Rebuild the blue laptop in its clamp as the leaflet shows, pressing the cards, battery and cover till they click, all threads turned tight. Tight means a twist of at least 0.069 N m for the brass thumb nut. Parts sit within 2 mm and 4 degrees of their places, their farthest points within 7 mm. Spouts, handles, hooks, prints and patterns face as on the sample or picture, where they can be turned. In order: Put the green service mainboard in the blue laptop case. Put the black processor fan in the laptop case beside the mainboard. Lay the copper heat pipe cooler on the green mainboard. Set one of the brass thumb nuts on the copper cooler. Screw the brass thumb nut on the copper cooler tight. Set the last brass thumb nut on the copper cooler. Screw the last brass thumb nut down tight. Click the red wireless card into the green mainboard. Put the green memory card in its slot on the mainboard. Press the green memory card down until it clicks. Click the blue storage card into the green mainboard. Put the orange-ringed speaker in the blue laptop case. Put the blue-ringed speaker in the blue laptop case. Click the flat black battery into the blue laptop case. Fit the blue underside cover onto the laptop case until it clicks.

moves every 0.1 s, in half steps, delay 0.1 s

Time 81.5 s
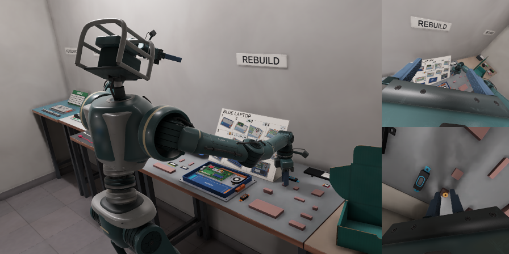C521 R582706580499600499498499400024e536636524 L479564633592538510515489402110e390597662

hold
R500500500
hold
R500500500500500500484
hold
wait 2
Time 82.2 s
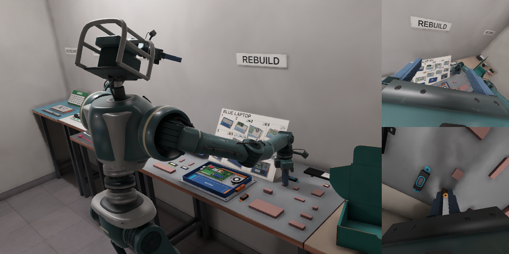C521 R582706580499600499498499400013e536636524 L479564633592538510515489402110e390597662

hold
hold
R500472500500500500495
R496444500
R474424498
R446426500
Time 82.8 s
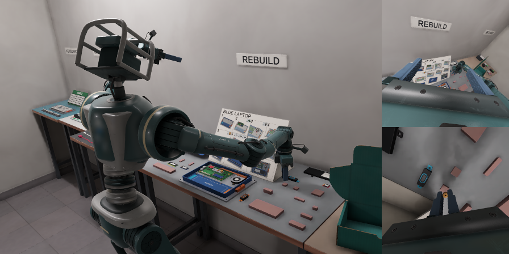C521 R582698580500600499498499400012e537634522 L479564633592538510515489402110e390597662

R416452525
R397482554499496502500
R403500561499470502500
R420500554499438502500e484512532
R438500540500412500500
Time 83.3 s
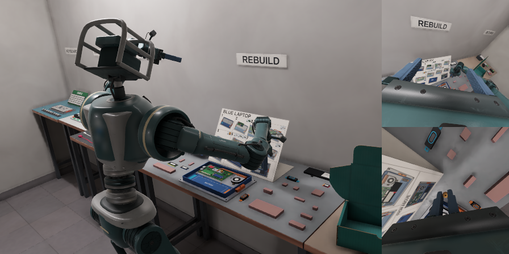C521 R560690590500600499513499401012e538636519 L479564633592538510515489402110e390597662

R447500534500398500500
R454500531500392500500
R454500531499390502500
R456500530499390502500
R459500529500392500500
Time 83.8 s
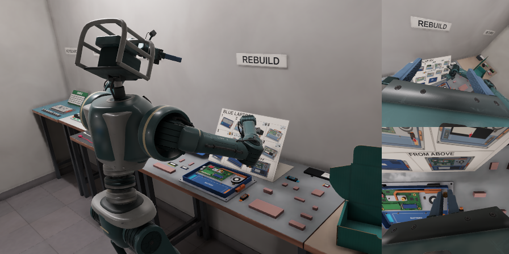C521 R546690600500600498588499453012e536635525 L479564633592538510515489402110e390597662

R460500527502390501500
R458500526500390500500
R460500527500390500500
R460500527500390500500
R461500525500390500500
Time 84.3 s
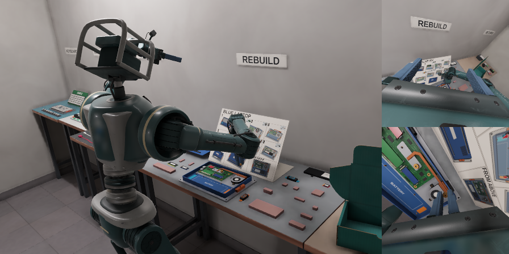C521 R536690607500600499587500549012e535631532 L479564633592538510515489402110e390597662

R460498527500390500500
R460498527500390500500e488492530
R460500527500390500500e485496530
R460500527500390500500
R460500527500390500500
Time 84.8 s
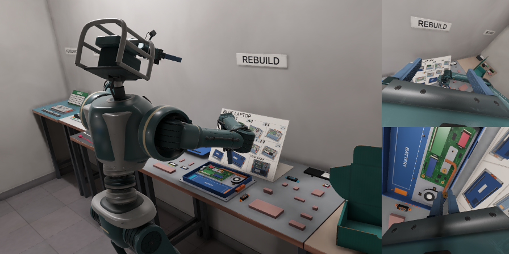C521 R525690614501600499505501600012e532629539 L479564633592538510515489402110e390597662

R459500529500390500500
R457500528498390499500
R456502530498390499500
R456506530500390500500
R457516528500390500500
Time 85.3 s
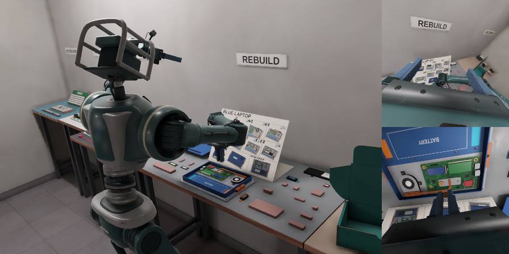C521 R514690622501600499418501558012e527626548 L479564633592538510515489402110e390597662

R461528525500396500500
R473538518500424500500
R487542509500456500500
R496528503500480500500
R500510500
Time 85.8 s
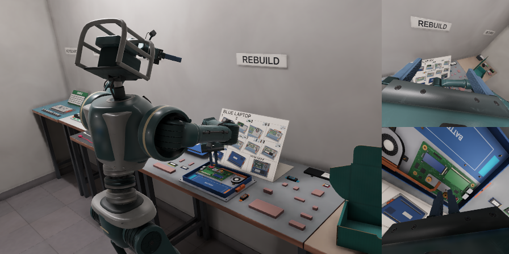C521 R507698627501600499400501493012e520627555 L479564633592538510515489402110e390597662

hold
hold
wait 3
R499508497
R497514496497500501500
R497516496
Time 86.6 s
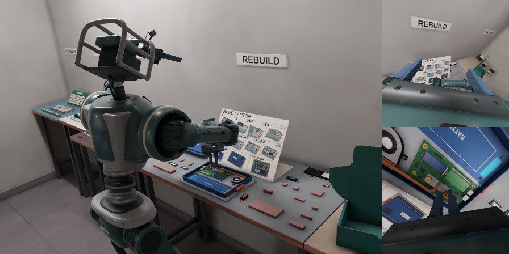C521 R507699627501600500400501492012e520628555 L479564633592538510515489402110e390597662

R498512499
R501508498
hold
hold
R502502501500542500500
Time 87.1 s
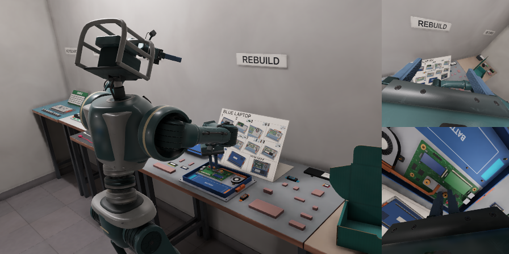C521 R506702626500600499400500492012e519629555 L479564633592538510515489402110e390597662

R502502501500586500500e495514497
R502502501501606498500
R502502501501608498500
R503502499500608500500
R503502499500608500500
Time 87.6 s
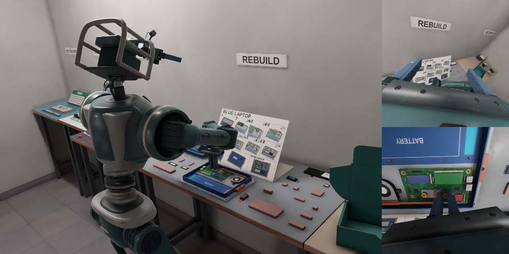C521 R506702626500600499424501564012e518631555 L479564633592538510515489402110e389597662

R503502499499608497500
R503502499499608497500
R503502499501608498500e496516496
R504500497500608500500
R504500497498608499500
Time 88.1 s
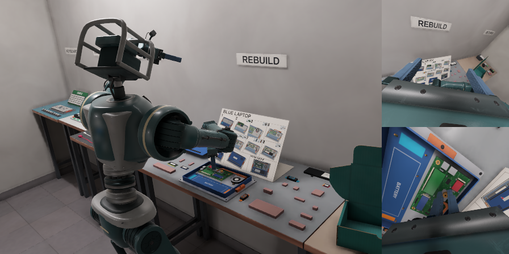C521 R506702626500600499511501599012e517634554 L479564633592538510515489402110e389597662

R504500497499608497500
R504500497499606497500
R504500497498606499500
R504500497498606499500e491516496
R504500497499608497500
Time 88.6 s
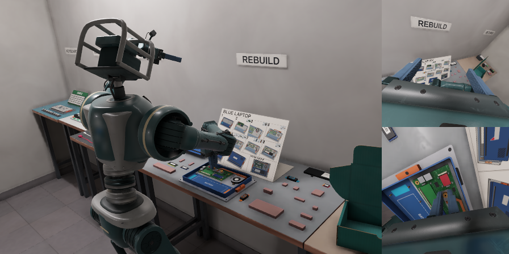C521 R506702627500600499589501546012e516637553 L479564633592538510515489402110e390597662

R504500497499608497500
R504500497498608499500
R502500496498608499500
R502500496499606497500e488518496
R502498496499606497500
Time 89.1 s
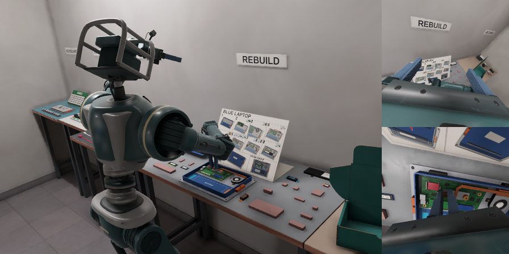C521 R506702626500600499588500452012e513640553 L479564633592538510515489402110e390597662

R501498498499608497500
R501498498498608499500
R501498498500602500500
R500498500500576500500
R502498501501552498500
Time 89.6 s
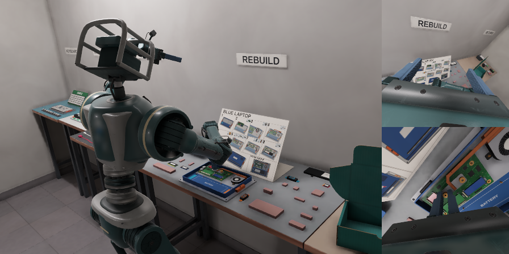C521 R506702626500600499513499401012e510645552 L479564633592538510515489402110e390597662

R500498500498538499500
R500498500498536499500e488506501
R500498500500536500500
R500500500501540498500
R500500500500562500500e500500500
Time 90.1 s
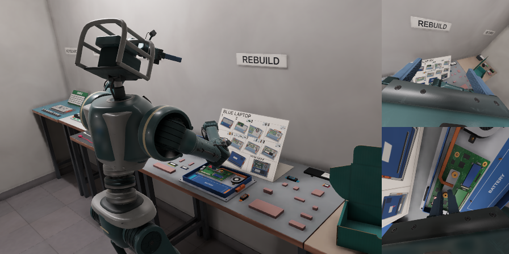C521 R506702626500600499477499403012e508647552 L479564633592538510515489402110e390597662

R500498500500588500500
R502498501500604500500
R501498503501608498500
R501498503501608498500
R503498504501600498500
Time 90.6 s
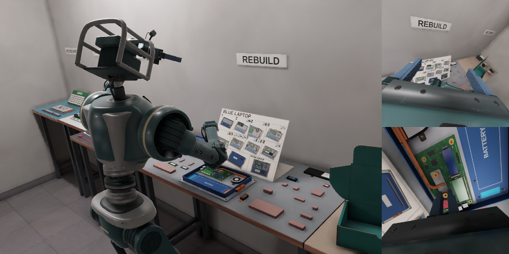C521 R506702626500600498412499453012e506648552 L479564633592538510515489402110e390597662

R504498502501564498500
hold
hold
R505498503501500498500
hold
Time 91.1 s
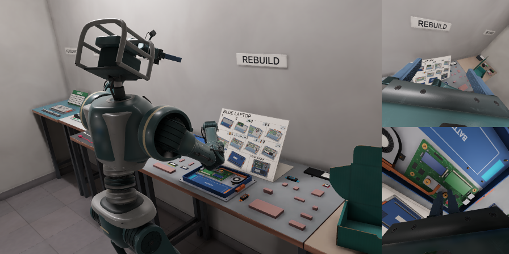C521 R506702626500600498401499489012e503650552 L479564633592538510515489402110e390597662

hold
R500500500500500500500
hold
hold
hold
R500500500500500500510
